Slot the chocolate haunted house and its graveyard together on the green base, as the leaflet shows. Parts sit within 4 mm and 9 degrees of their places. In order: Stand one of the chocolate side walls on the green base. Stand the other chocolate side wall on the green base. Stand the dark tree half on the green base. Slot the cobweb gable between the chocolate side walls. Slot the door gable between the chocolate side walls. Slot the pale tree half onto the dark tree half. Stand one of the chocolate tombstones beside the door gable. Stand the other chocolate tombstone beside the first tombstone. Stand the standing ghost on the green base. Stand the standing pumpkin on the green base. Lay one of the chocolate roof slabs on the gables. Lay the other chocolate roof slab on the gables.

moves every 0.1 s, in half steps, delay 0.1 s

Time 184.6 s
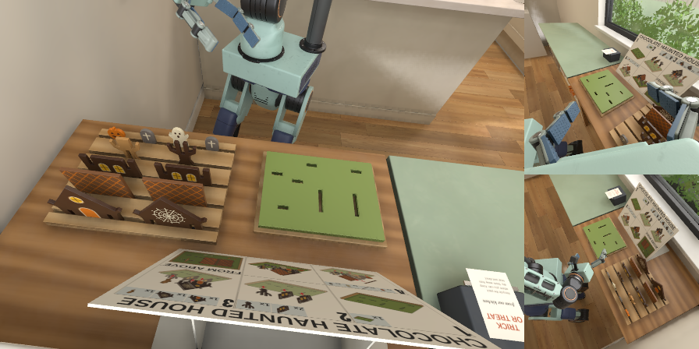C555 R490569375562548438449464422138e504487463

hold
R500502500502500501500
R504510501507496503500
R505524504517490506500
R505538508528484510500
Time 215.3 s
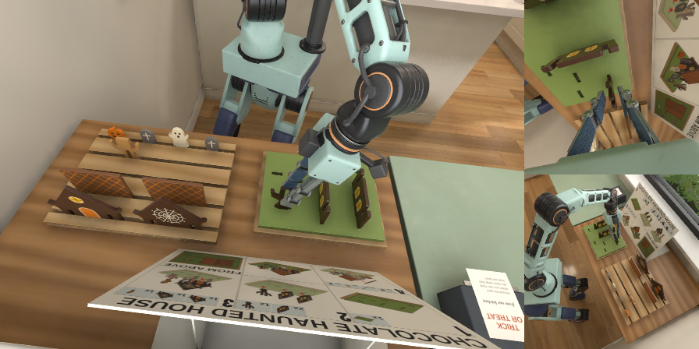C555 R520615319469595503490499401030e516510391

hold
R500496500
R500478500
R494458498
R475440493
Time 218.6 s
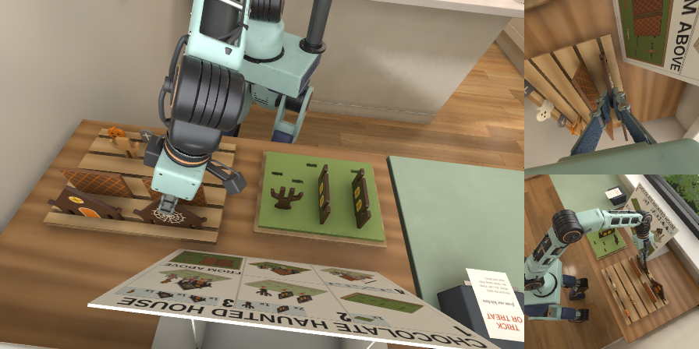C555 R460610308463593503490499401008e495514387

hold
hold
hold
R498474499
R504450500
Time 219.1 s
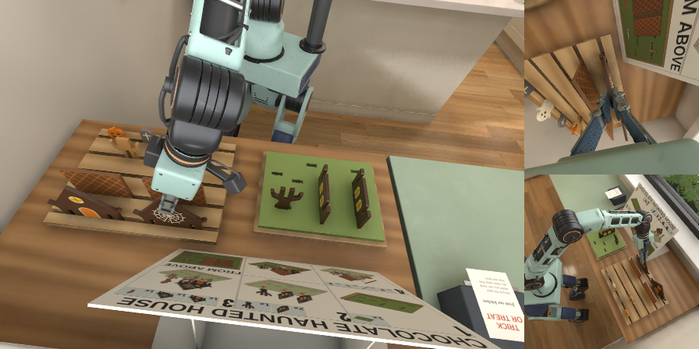C555 R460610308463593503490499401007e495514387

R533440502
R565446503
R586456504
R596466506
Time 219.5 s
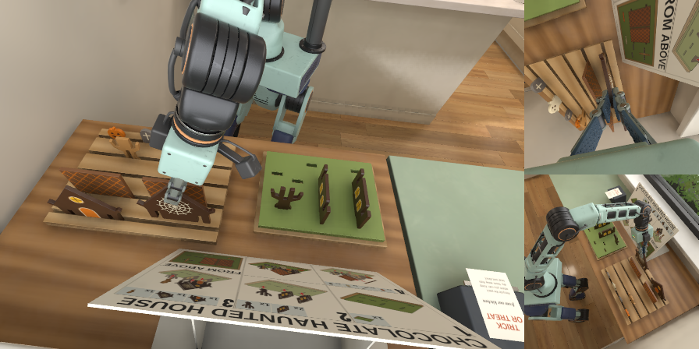C555 R470597308463593502490499401007e500509391

R602472506
R604474507
R604478507
R604480507
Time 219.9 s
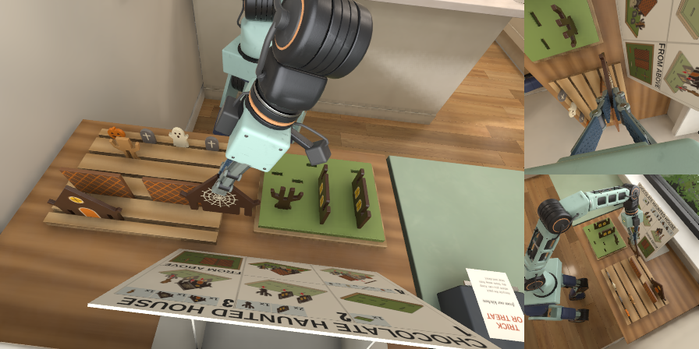C555 R490592309463593503490499401007e507508392

R602480506
R602480506
R604482507
R604484507
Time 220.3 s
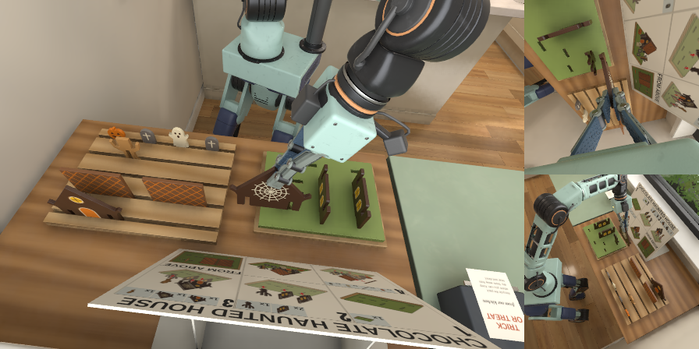C555 R513587310463593503490499401007e516509392

R606486507
R606490507
R604496507
R596506506
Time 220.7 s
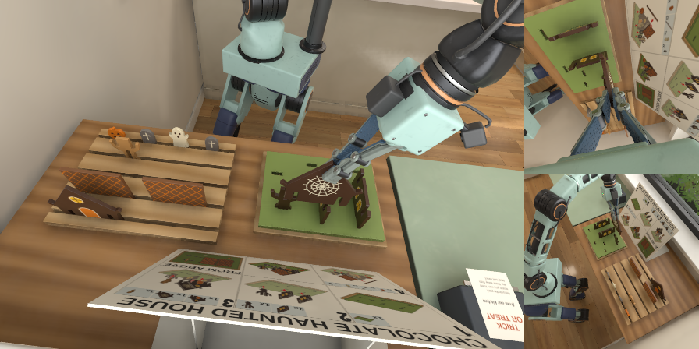C555 R536584312464593503490499401007e526514390

R569520504
R538530501
R515522499501500498500
Re494504493
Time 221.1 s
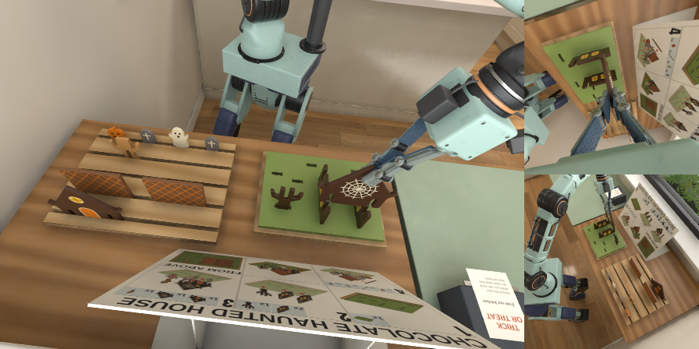C555 R552588313463593503490499401007e535520387

hold
R497498501
hold
R499502502
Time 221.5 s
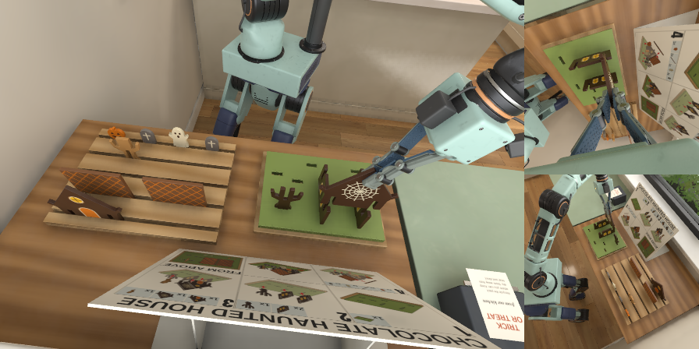C555 R553589313464593503490499401007e534521386

R499504502
R500506500
R500510500
R500512500
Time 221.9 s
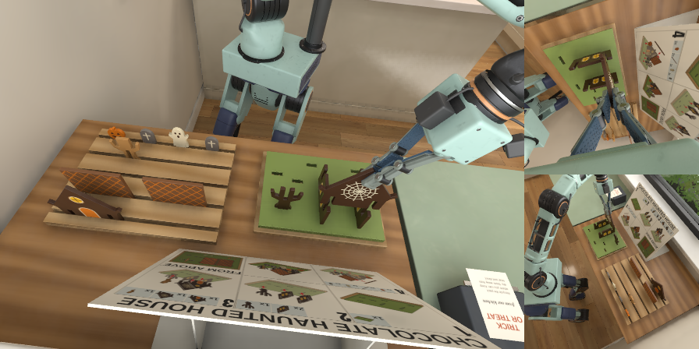C555 R553590313464593503490499401007e534521386

R500510500
R500510500
R500510500
R500510500
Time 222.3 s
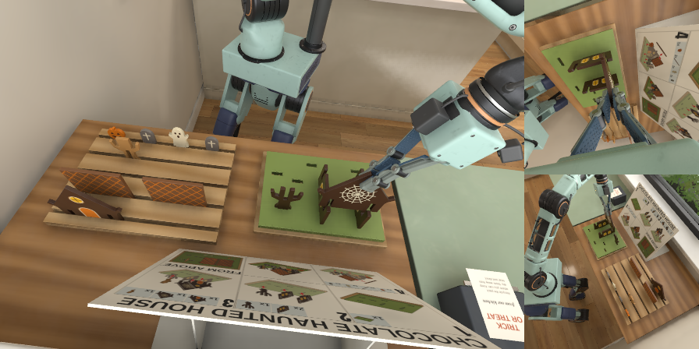C555 R553593313464593503490499401007e534521386

R500510500
R500510500
R500510500
R500510500
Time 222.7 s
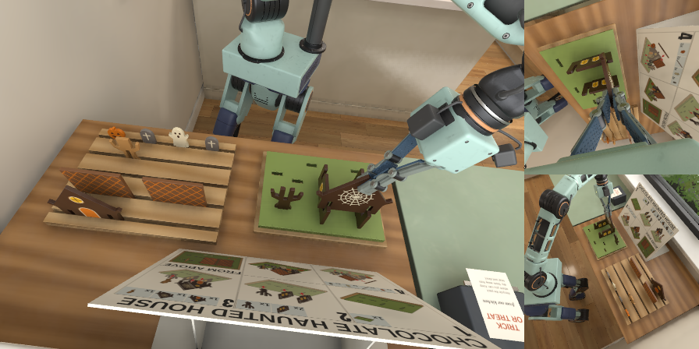C555 R553595313464593503490499401007e534521386

R499510502
R499512502
R500510500
R500510500
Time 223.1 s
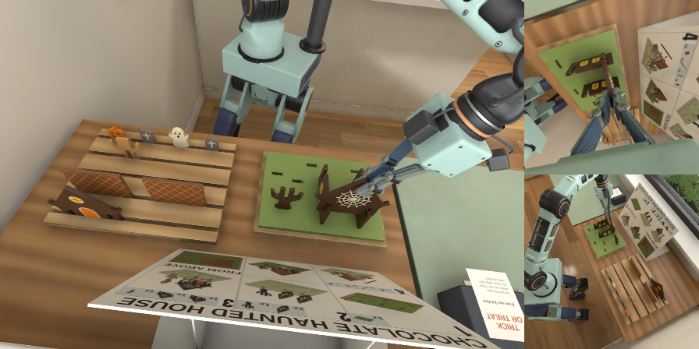C555 R553597313464593503490499401007e534521386

R500510500
R500510500
R500510500
R500512500
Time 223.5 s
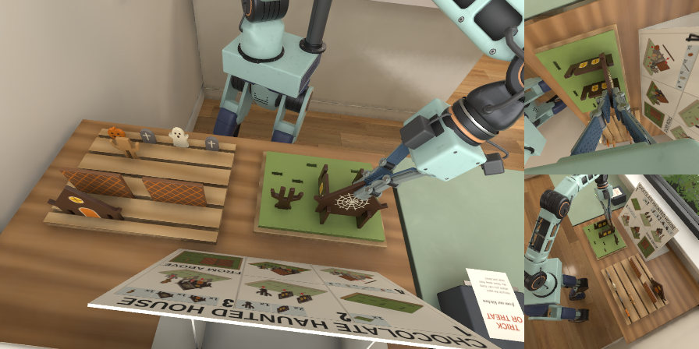C555 R553600313464593503490499401007e534522386

R500510500
R500510500
R500510500
R500512500
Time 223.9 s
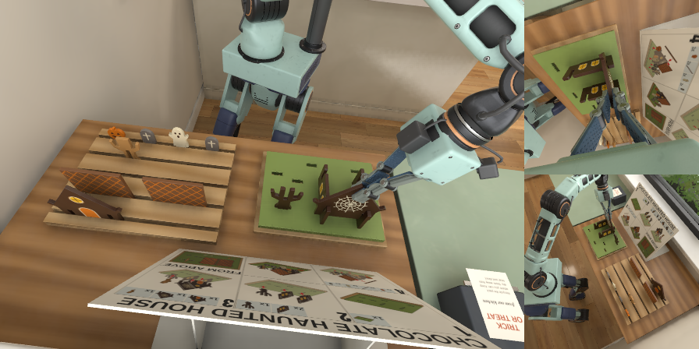C555 R553602313464593503490499401007e534522385

R500510500
R500510500
R500510500
R499510502
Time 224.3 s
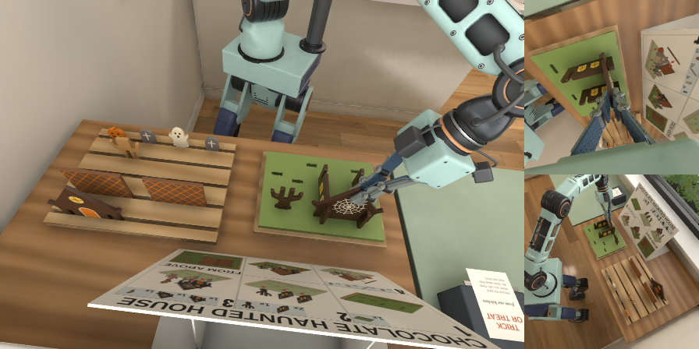C555 R553605313464593503490499401007e535523385

hold
hold
R500506500
hold
R500500500500500500500
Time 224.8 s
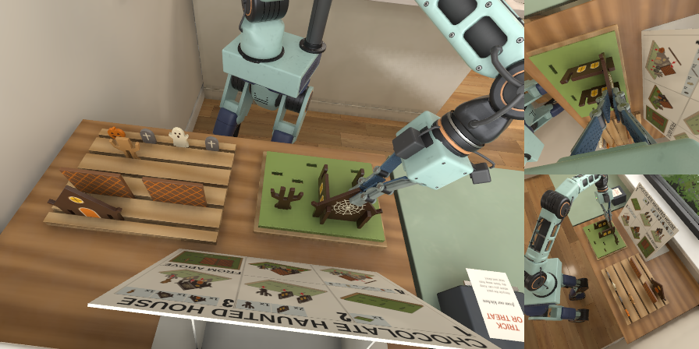C555 R553605313464593503490499401007e535523385

hold
hold
hold
R500500500500500500523
hold
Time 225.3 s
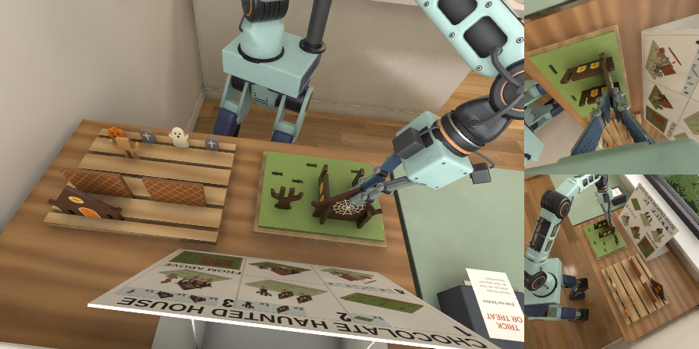C555 R553605313464593503490499401007e535523385

hold
hold
hold
hold
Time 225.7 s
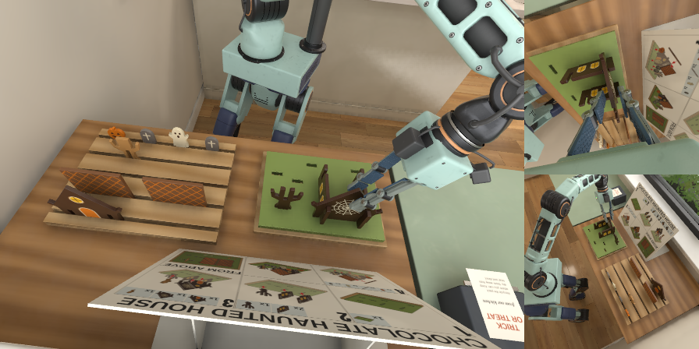C555 R553605313464593503490499401030e535523385

R498496499
R492476499
R479454499
R453442500
R428444499
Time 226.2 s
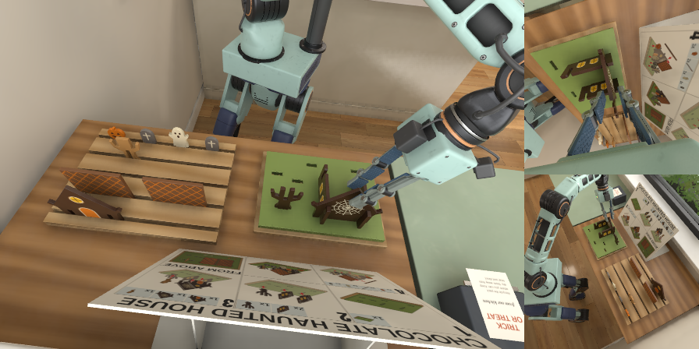C555 R551600313464593503490499401030e533520386

R409456498
R401468497
R399478497
R398484498
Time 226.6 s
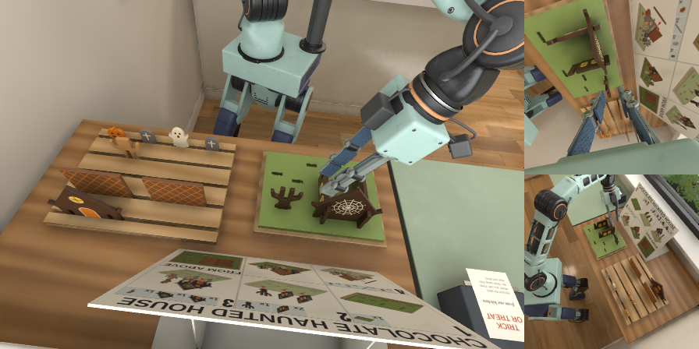C555 R532590312464593502490499401030e524512391

R400490499
R396492498
R396496498
R396498498
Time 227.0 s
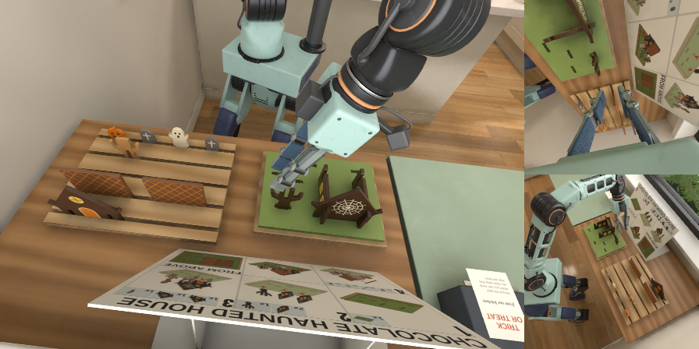C555 R509587312464593503490499401030e514507394

R396500498
R396502498501500503500
R396502498e460500500
R397502496499500502500
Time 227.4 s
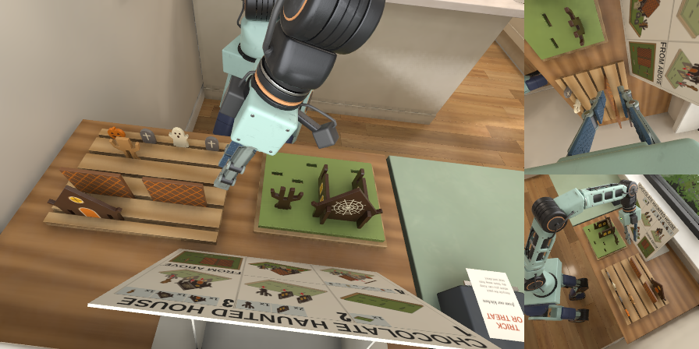C555 R486587312463593503490500401030e506506395

R396504498
R396506498
R396508498
R394508497
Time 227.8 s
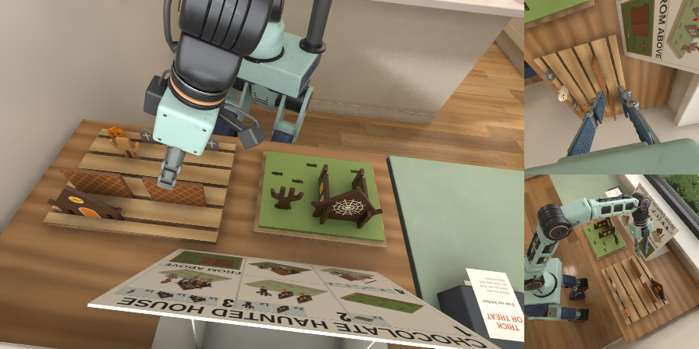C555 R463588312463593503490500401030e497506395

R394508497
R398512498497500501500
R401514497
R407516497
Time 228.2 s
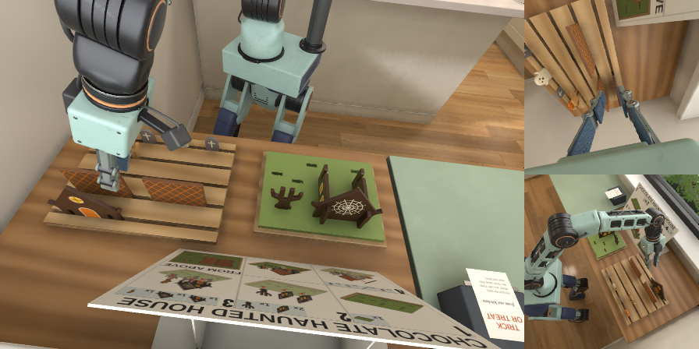C555 R437591311463593503490499401030e486511392

R428520499
R449522500
R475512499
hold
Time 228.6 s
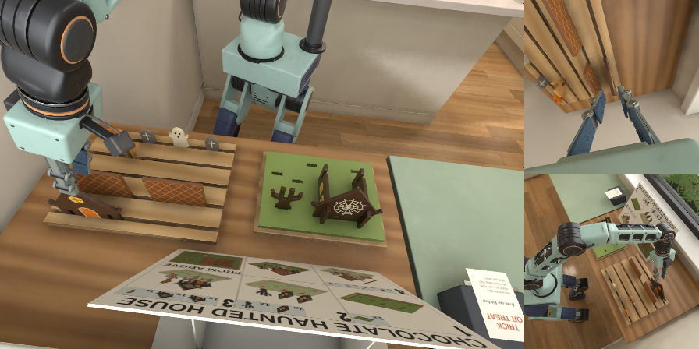C555 R423595311463593503490499401030e481515389

hold
hold
R492522504
R483542506
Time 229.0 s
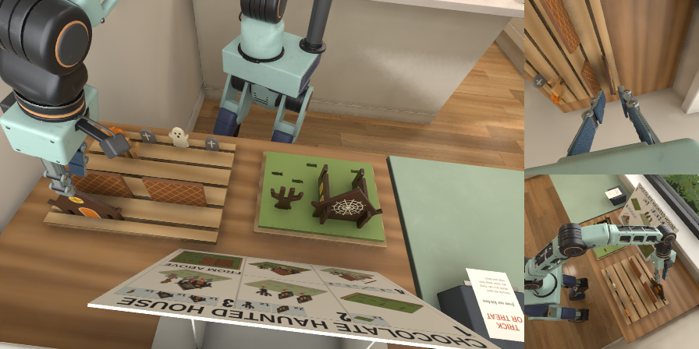C555 R422595311462593503490499401030e481515389

R478554507
R480552503
R482542502
R487528500e487512495
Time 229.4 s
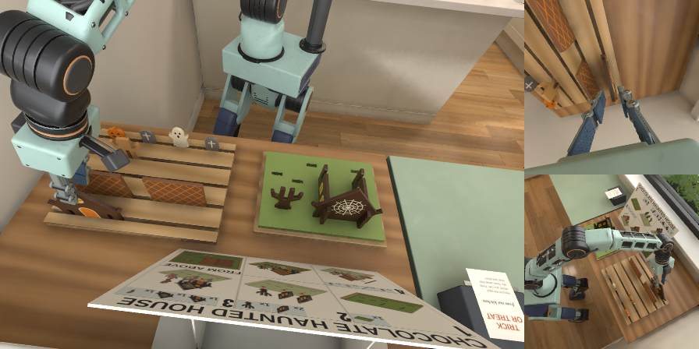C555 R418607312462593503490499401030e478519387

R496514500e492506499
Re497500501
hold
R498500499499500502470
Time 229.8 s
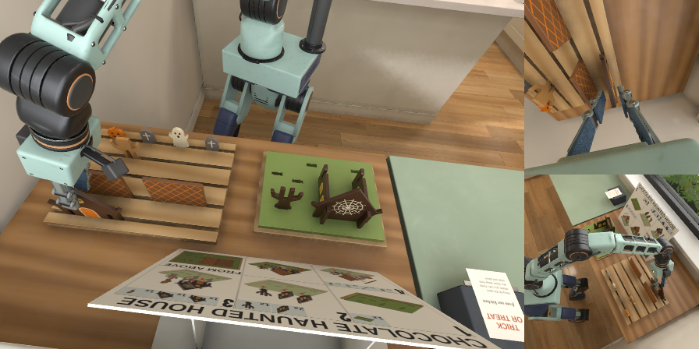C555 R417609312462592503490499401030e477519387

hold
R500500500
hold
hold
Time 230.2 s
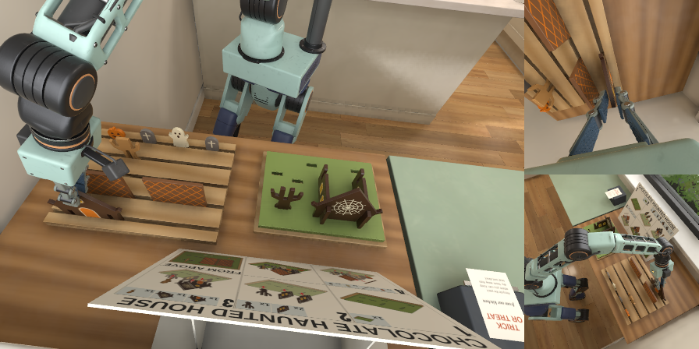C555 R417609312461592503490499401011e477519387

hold
hold
hold
R500474500
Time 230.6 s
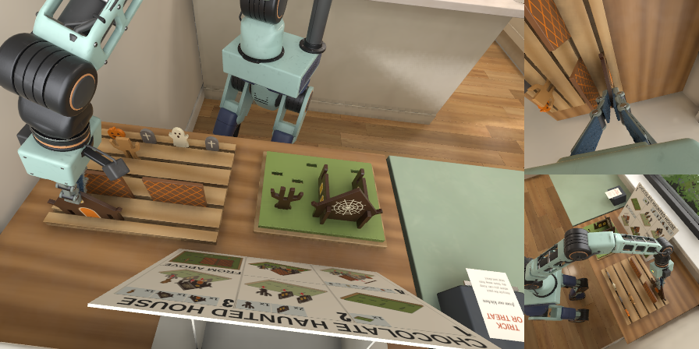C555 R417609312461592503490499401007e477519387

R503446499
R515422501
R532416506
R559420509
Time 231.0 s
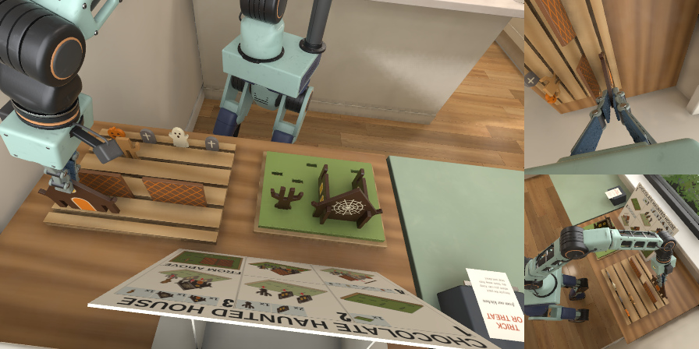C555 R419597313461592502490498401007e479516389

R582434514
R596452517503500499500
R601466516
R607476516
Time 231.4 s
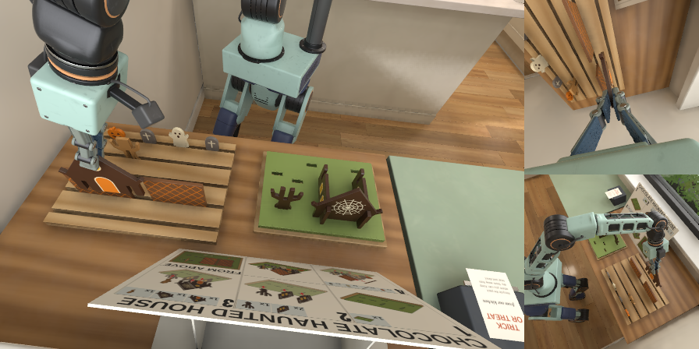C555 R437584315462592502490499400007e487507396

R611482518
R608486519
R608492519
R608496519
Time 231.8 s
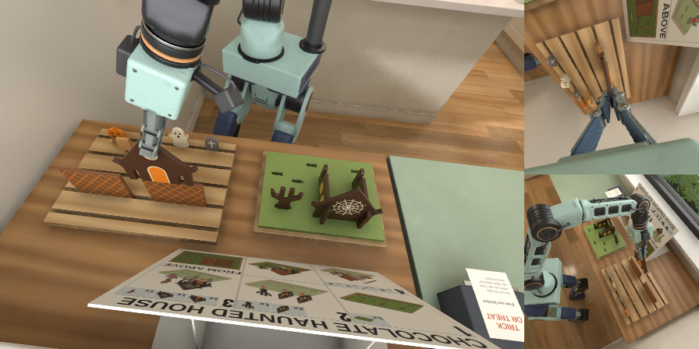C555 R461580319462592503490499400007e497501402

R611496518e527490514
R610498520
R609500517
R609502517
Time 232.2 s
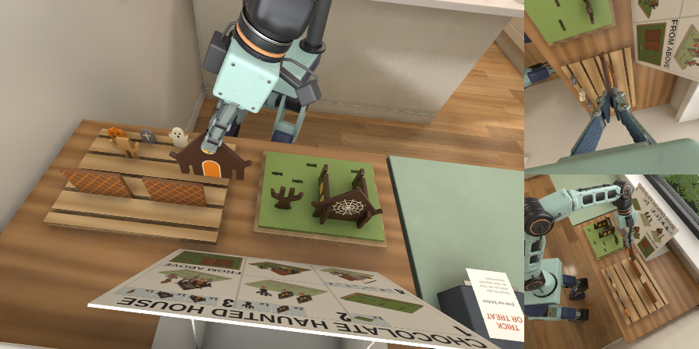C555 R485580323462592502490499401007e504498407

R609504517
R610504520502500501500
R608506519
R609508517
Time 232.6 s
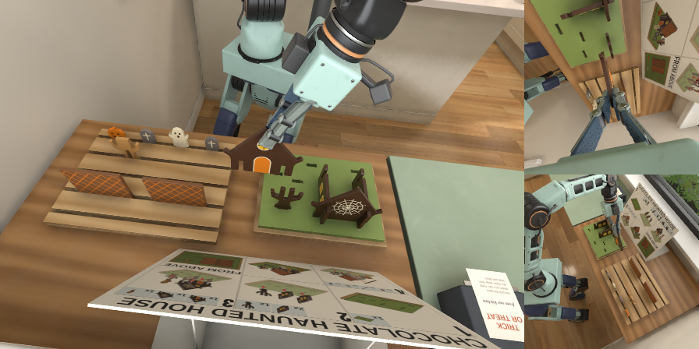C555 R512581327461592503490499400007e513499407

R609508517
R607510516
R604512518
R604516518
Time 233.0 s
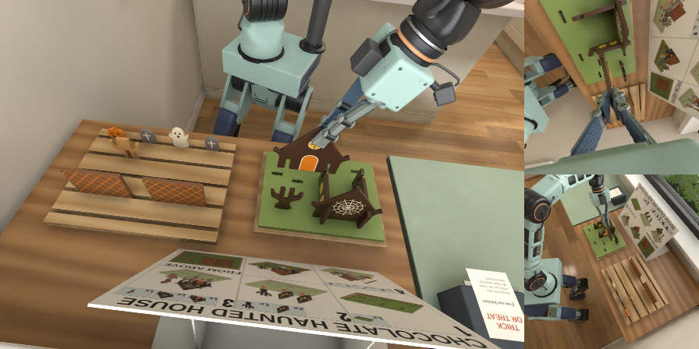C555 R534583330462592503490499401007e520501405

R599518515
R577522512
R552522509
R526514505
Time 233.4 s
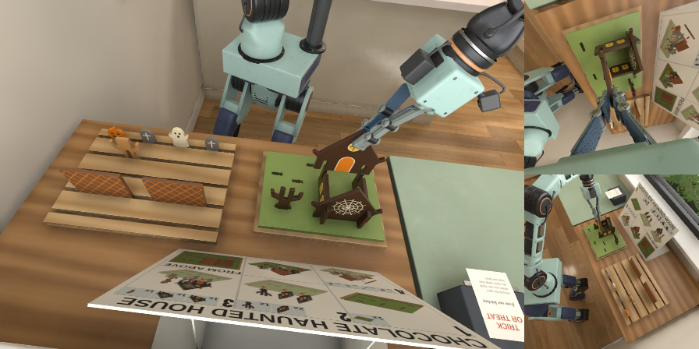C555 R554588333462592503490499401007e530506401

hold
hold
hold
R500500500
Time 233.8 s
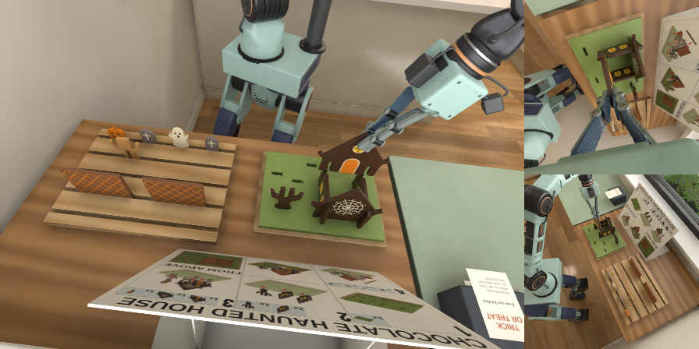C555 R555588334462593503490499401007e531506400

R500502500
R500506500500502500500
R500510500
R500510500
R500510500
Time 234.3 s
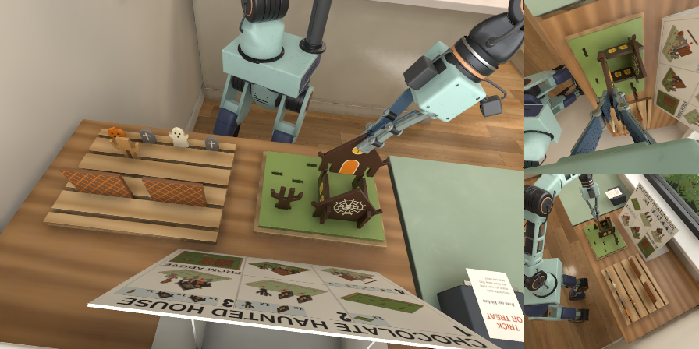C555 R555590334462593503489499401007e531507400

R500510500
R500510500
R500510500
R500510500
